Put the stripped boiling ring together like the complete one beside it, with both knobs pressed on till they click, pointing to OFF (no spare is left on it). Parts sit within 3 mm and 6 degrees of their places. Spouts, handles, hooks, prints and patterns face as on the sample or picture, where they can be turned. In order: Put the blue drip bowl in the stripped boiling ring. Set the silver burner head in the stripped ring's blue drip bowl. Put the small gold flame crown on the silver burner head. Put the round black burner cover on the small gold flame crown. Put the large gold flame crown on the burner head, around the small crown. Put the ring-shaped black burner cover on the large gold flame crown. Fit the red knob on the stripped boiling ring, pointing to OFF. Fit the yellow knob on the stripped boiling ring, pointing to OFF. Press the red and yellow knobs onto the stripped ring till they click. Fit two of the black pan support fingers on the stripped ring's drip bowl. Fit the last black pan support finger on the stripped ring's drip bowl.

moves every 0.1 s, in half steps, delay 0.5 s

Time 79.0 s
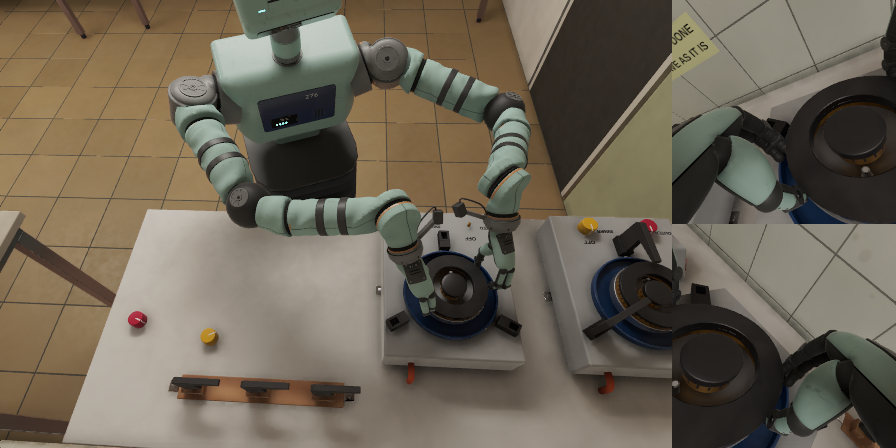C559 R538685321523597506519501402034t505519603i514569605m503561605e451655359 L569685332479597493460498592036t507484604i514434606m503437605e592661425

R478474496t501499500 L517474508t501501500
R481458495 L509456505500498500500i501500500
R462474493502492497500t499501500 L478458493499492502500t499500500
R439506488504478495500t499501500 L440474476496482505500
R422528483505470494500 L415482462495474506500
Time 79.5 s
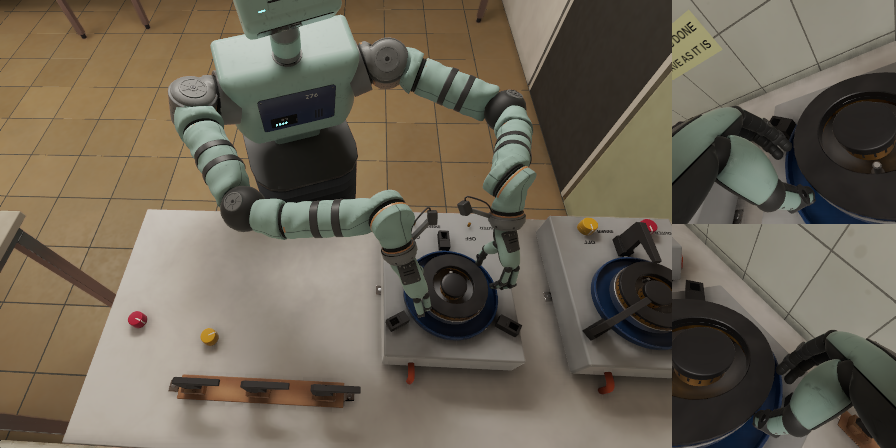C559 R536685321524597506518502402041t512512605i517567606m503566605e448656357 L571685332478597493460498592041t512487605i517434606m503434605e593661426

R416534481505468494500 L405482457494472508500
R415532482505466494500 L401486459491472508500
R417532484505466494500 L404490461491470508500
R418532485506466492500 L405502462491468508500
R417532484506466492500 L404516461492468507500
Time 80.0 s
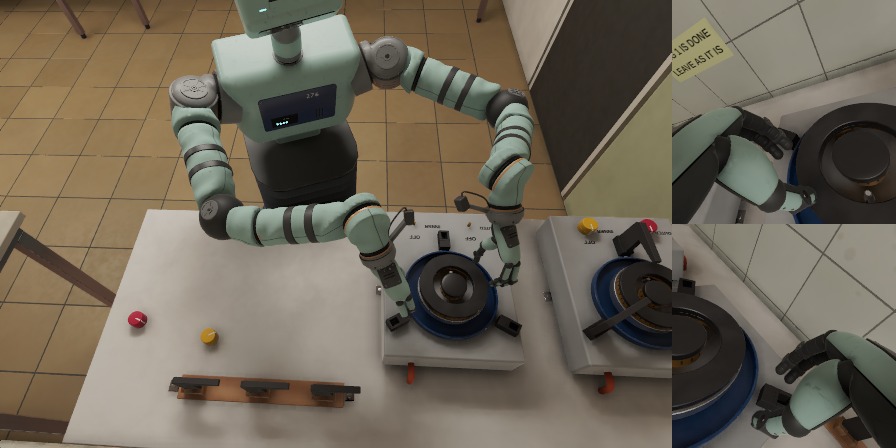C559 R525682319525596511529503404042t513512605i518566605m503566605e437657353 L566678329477597489451498587043t513488605i518433606m503433605e592657423

R416534481505466494500 L408530462491468505500
R418534482505466494500 L411540462490470507500
R419532483505466494500 L414544464490470507500
R419532483505466494500 L416544468491470505500
R419532483503466492500 L428536472492474504500
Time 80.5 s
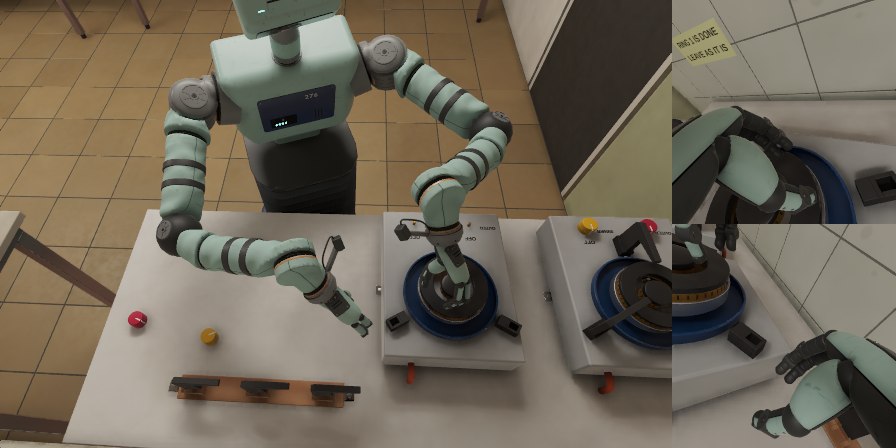C559 R502692314527594523558504418041t513512605i518566605m503566605e412669351 L540677317475594475428499570043t513488605i518433606m503433605e579656405

R421532484503466492500 L444528477493480502500
R430528486504470495500 L467514490494488501500
R440524489502474497500 L490502500
R465514496501484498500 L502498504499500502500
R490502500
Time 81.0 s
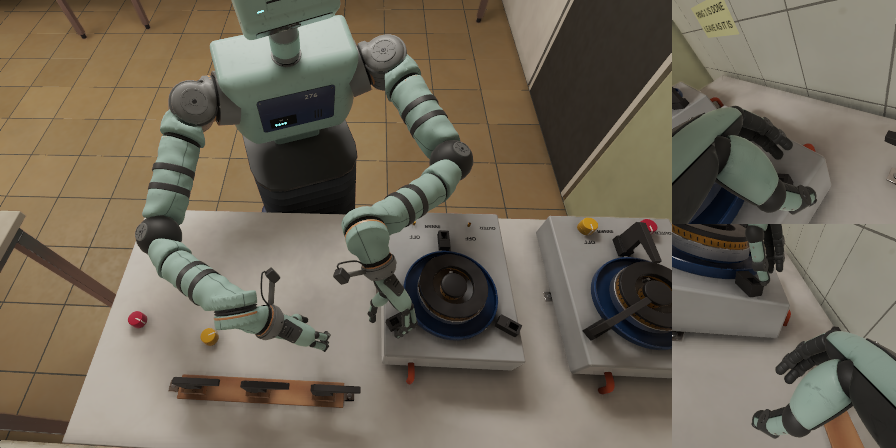C559 R479702308523590536581502441041t513512605i518566605m503566605e397676354 L516689306479590461412500547043t513488605i518433606m503433605e556662390

hold
hold
hold
hold
hold
